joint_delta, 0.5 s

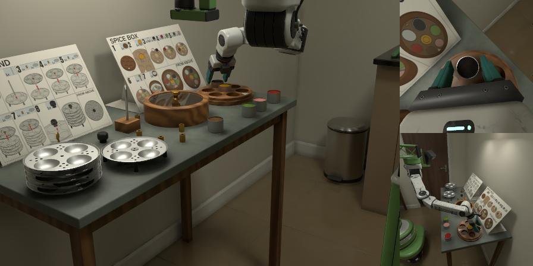R joints 79 75 -84 52 -111 51 9, 848 -538 62, 48 -32 -82, -56 -83 0, 64. Torso joints 423. Base. Camera -216 1054 546, 55 -76 -35, -81 -58 -2

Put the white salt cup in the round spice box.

R541527497673527544489500 B500500500
